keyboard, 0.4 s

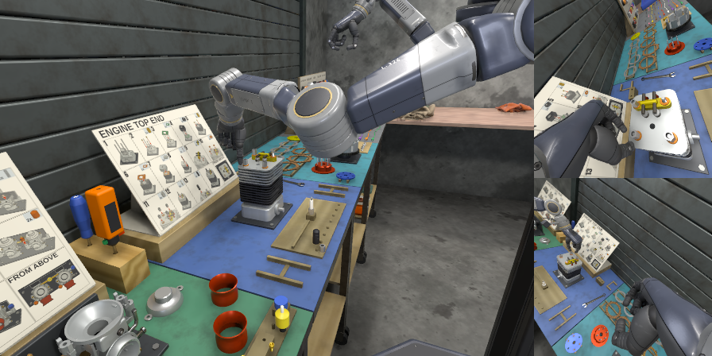R 272 -9 1167, -1 98 -18, -100 0 8, 12, tips 17 28 106, 18 66 108, 7 44 74, -10 41 66, -21 39 59. L -90 266 831, 0 100 0, 13 0 -99, 9, tips 17 -29 125, 15 -63 125, 7 -43 74, -10 -41 66, -21 -39 60. Base. Camera 457, -1 37 93, 100 4 0

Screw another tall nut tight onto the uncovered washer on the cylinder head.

R> d1 L> s1 x2 thumb -2 0 0 B 1 0 0.0
